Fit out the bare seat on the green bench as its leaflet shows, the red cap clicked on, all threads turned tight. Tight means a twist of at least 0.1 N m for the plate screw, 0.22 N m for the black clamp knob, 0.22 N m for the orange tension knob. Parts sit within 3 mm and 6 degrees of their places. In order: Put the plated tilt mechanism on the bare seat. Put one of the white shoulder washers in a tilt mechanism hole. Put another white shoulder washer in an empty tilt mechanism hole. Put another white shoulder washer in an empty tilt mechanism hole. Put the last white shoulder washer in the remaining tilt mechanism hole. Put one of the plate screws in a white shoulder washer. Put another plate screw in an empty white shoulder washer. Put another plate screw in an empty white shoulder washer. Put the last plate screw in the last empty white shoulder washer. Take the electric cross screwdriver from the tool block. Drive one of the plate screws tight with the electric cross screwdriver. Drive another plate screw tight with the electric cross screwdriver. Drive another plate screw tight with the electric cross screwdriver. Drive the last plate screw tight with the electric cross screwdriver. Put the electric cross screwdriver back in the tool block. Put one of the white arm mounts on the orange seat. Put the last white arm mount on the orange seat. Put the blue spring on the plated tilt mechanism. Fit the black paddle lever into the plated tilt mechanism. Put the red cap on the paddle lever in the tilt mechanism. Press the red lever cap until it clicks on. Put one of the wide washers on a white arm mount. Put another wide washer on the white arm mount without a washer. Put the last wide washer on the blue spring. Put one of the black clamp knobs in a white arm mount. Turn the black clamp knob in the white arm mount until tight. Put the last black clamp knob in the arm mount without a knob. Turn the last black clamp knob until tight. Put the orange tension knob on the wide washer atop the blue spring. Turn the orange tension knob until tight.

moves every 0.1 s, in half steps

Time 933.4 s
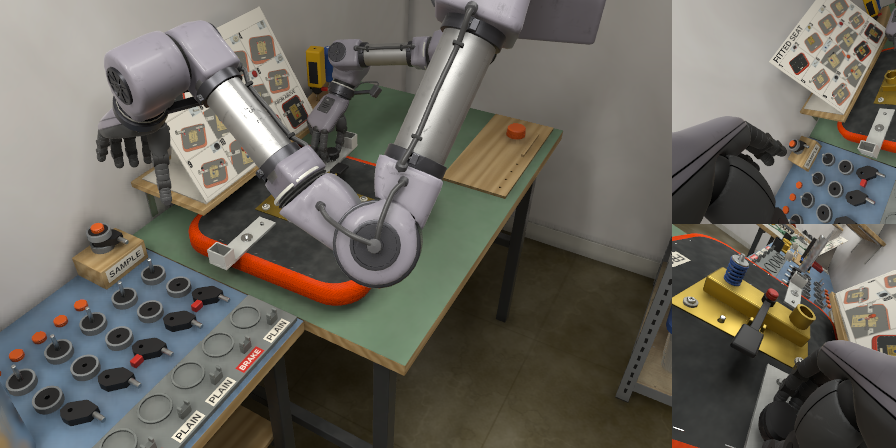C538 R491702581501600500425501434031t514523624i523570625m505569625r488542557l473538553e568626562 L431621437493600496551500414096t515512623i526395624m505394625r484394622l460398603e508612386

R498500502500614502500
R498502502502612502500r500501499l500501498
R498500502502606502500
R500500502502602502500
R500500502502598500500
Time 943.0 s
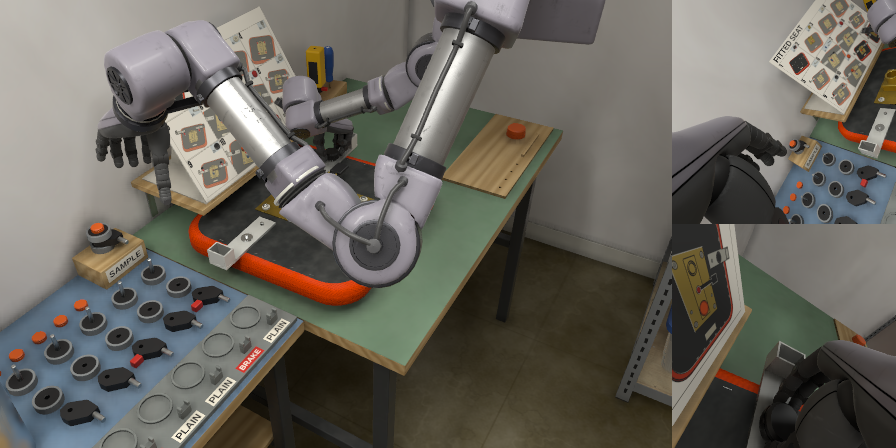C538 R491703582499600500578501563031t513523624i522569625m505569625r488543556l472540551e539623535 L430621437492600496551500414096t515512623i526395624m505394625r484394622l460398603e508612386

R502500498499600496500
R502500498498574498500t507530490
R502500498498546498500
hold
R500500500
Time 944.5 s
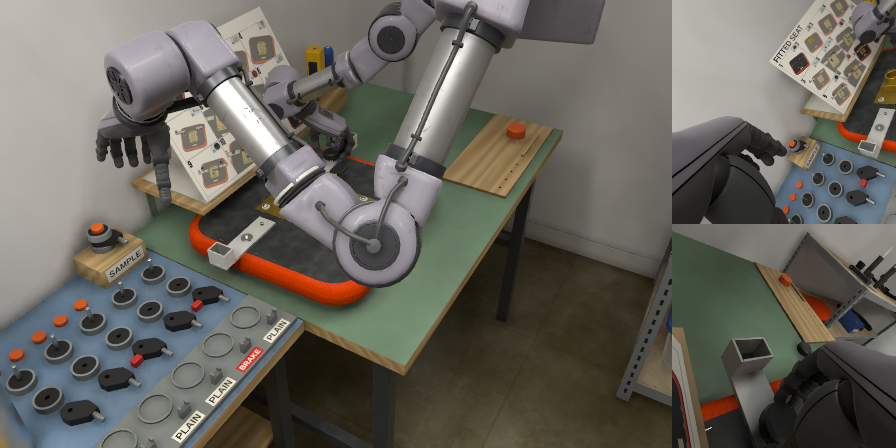C538 R491703581500600500600500509039t514519624i523573625m505573625r488543556l472540551e525613545 L430621437492600496551500414096t515512623i526395624m505394625r484394622l460398603e508612386

Rt501496500i500504500m500505500r500499505l500499504
Rt500499500r500499505l500499505
R500500500500482500500t500501500m500499500r500499505l500499504
R500500500500454500500r500499504l500499504
R502502498500424500500r500499503
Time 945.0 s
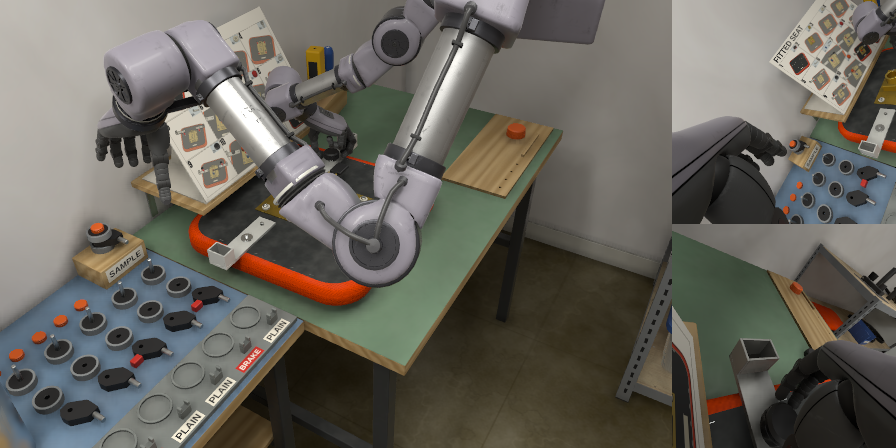C538 R491703582500600500597500524047t515516624i523578625m505577625r489541564l473538558e528616542 L430621437492600496551500414096t515512623i526395624m505394625r484394622l460398603e508612386

R502502498500400500500
R502502500500388502500
R502502500500386502500
R500500500500386502500
R500500500500384502500
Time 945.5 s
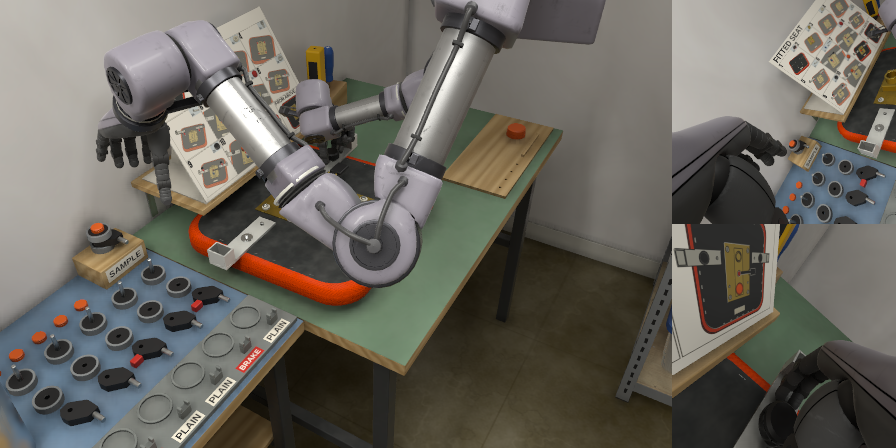C538 R491703581501600498533501594046t515516624i523578625m505577625r489540566l473538559e553627529 L430621437493600496551500414096t515512623i526395624m505394625r484394622l460398603e508612386

R502500502502384502500
R502500502501384504500
R500500500499388504500
R498498502501394504500
R498498502500400502500
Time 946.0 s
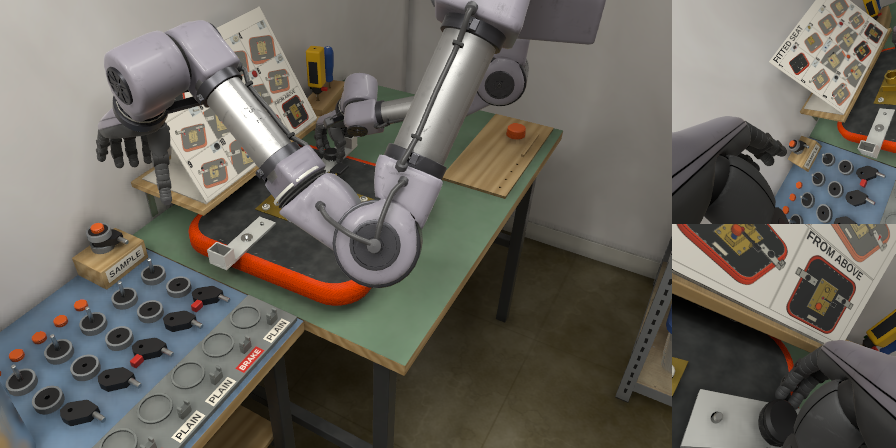C538 R491703581501600500436501576046t515516624i523578625m505577625r489540566l473538559e576630530 L431621437493600496551500414096t515512623i526395624m505394625r484394622l460398603e508612386

R498498502498402502500
R500498502498404502500
R498498500498402502500
R498498498498402502500
R496498501496394501500
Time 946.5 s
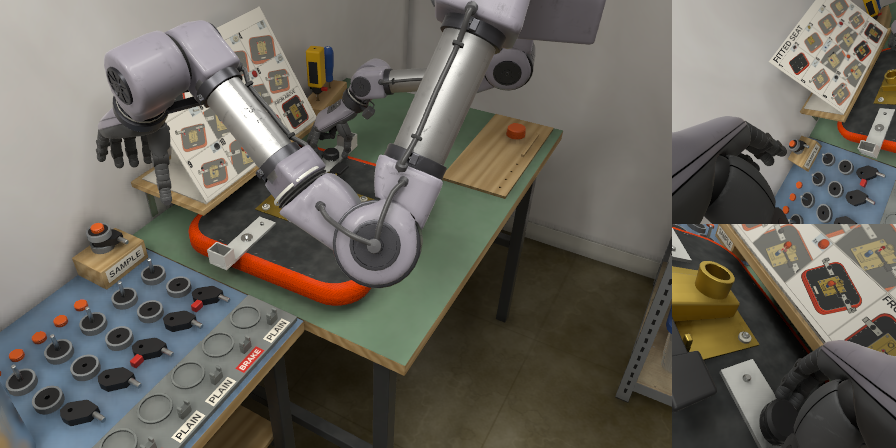C538 R491703581501600501400501496046t515516624i523578625m505577625r489540566l473538559e582629547 L430621437493600496551500414096t515512623i526395624m505394625r484394622l460398603e508612386

R498498502496390501500
R498496500496388501500
R498496500496386501500
R498496500496382501500
R496496501496384499500
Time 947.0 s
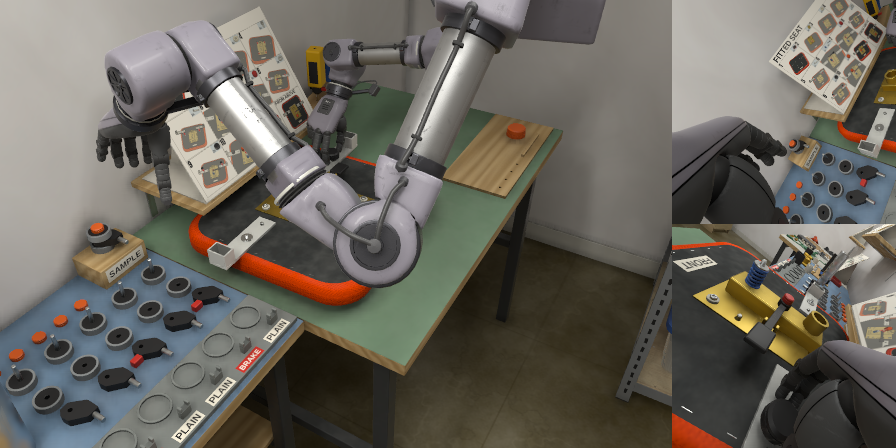C538 R491703582500600501453501412046t515516624i523578625m505577625r489540566l473538559e561624563 L430621437492600496551500414096t515512623i526395624m505394625r484394622l460398603e508612386

R498498498498402498500
R500496498498426498500
R502498498498456498500
R500498500500482498500
hold
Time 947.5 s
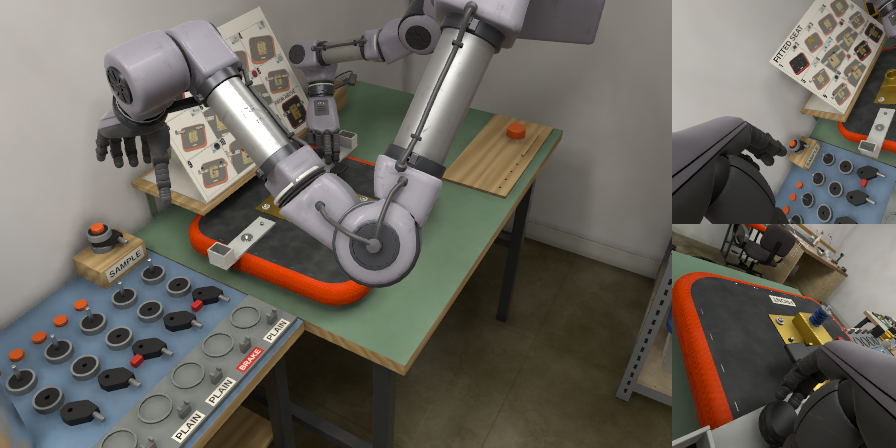C538 R491703581500600500509500400046t515516624i523578625m505577625r489540566l473538559e541618564 L430621437492600496551500414096t515512623i526395624m505394625r484394622l460398603e508612386

hold
Ri500499500m500499500
Rt500504500i500496500m500496500
Rt500505500i500495500m500495500
Ri500495500m500495500
Rt500504500i500495500m500495500
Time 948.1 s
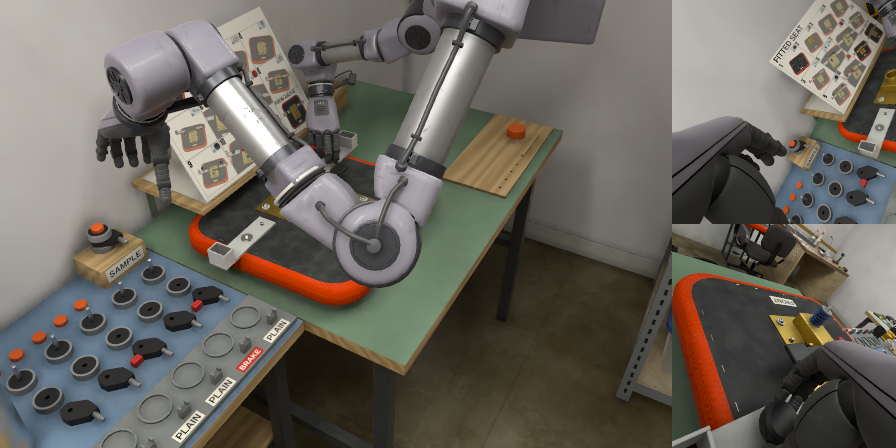C538 R491703581500600500509500400037t515520624i523572625m505572626r489540566l473538559e541618563 L430621437492600496551500414096t515512623i526395624m505394625r484394622l460398603e508612386

Rt500504500i500495500m500495500
Rt500501500i500500499m500499500
Rt501508498i500496499m500496498
Rt502520495i499490498m500491496r500500497l500500498
Rt503530490i499484496m500485494
Rr500500497l500500497
R500500500500518500500t503530491i499484496m500484495r500500497
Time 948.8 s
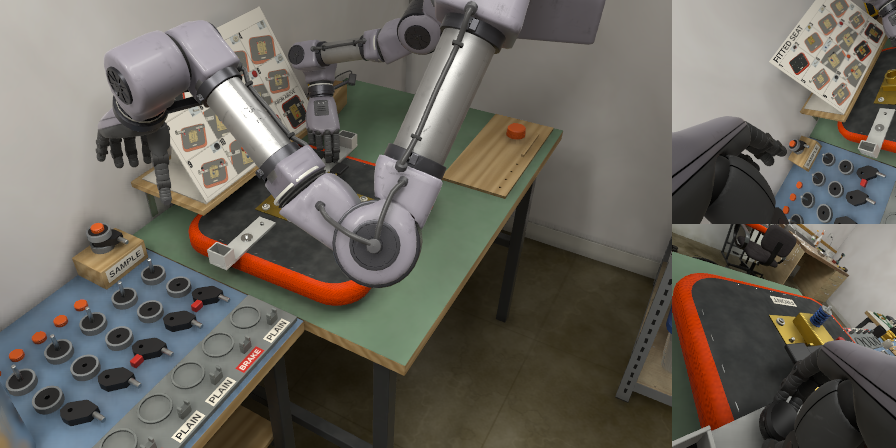C538 R491703581500600500507500400031t515524624i523570625m505569625r489540562l473538557e541618564 L430621437492600496551500414096t515512623i526395624m505394625r484394622l460398603e508612386

R498500500500546500500l500500498
R500500500500576500500r500500497l500500498
R500500500500598500500
R500500500500612500500m500485494r500501497l500501498
R500502502500616502500
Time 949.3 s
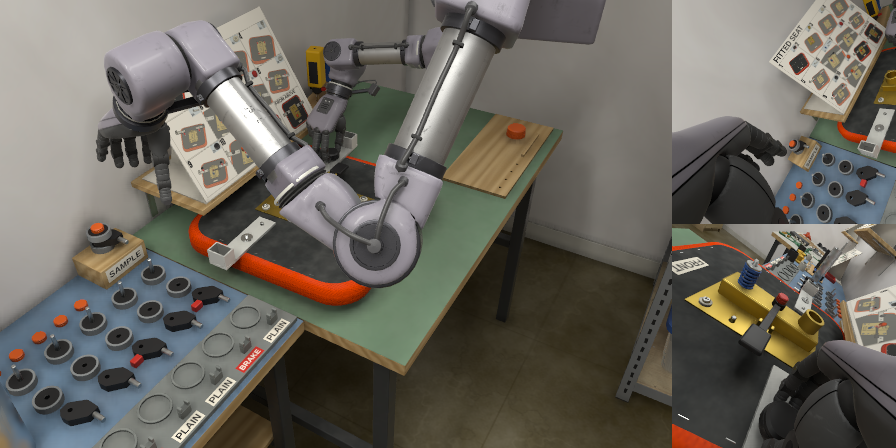C538 R491703581501600500432501426031t515524624i523570625m505569625r488541558l473538554e565625563 L431621437493600496551500414096t515512623i526395624m505394625r484394622l460398603e508612386

R500502502502614502500t503529490r500501498l500501498
R500500502502616502500
R500500502502612502500r500501499l500501498
R500502502502602502500
R500500502502602500500
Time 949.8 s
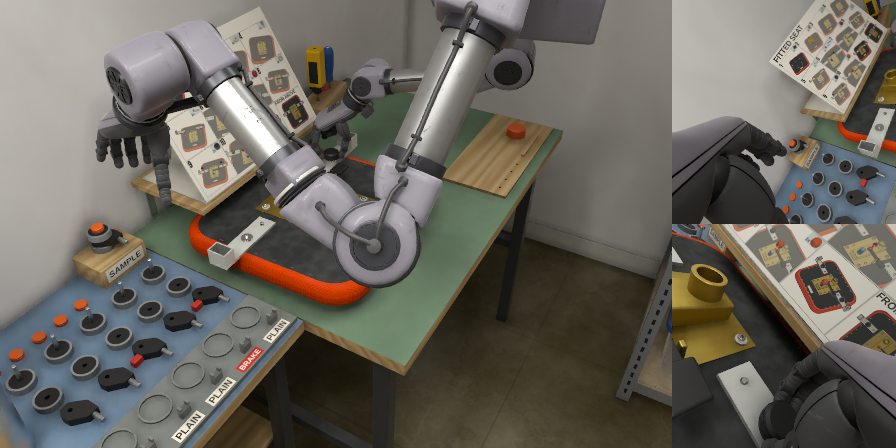C538 R491703581500600498402501519031t515524624i523570625m505569625r488542556l472539551e582630545 L430621436493600496551500414096t515512623i526395624m505394625r484394622l460398603e508612386

R500500502504598499500
R500502502504596499500
R500500502504598499500
R500500502502598498500
R500502502502602498500
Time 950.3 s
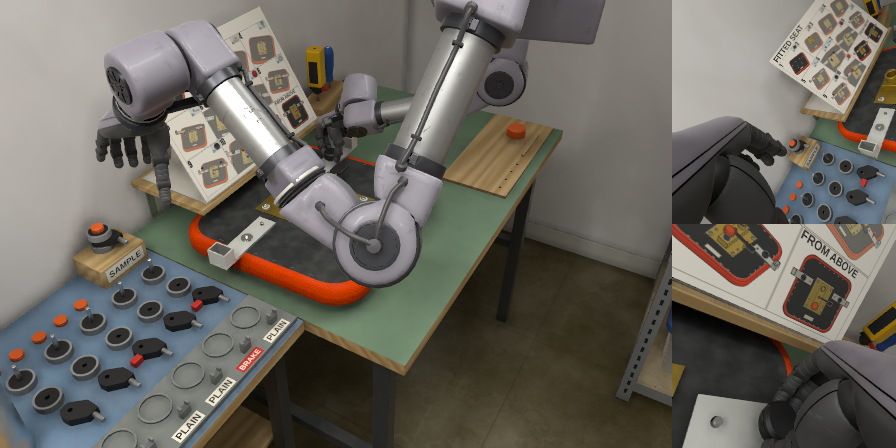C538 R491703581500600499455501589031t515523624i523570625m505569625r488542556l472539551e575630529 L430621436492600495551500414096t515512623i526395624m505394625r484394622l460398603e508612386

R500502502502610498500
R500500502502614498500
R500500502502614498500
R500500502502614498500
R502500502500614498500
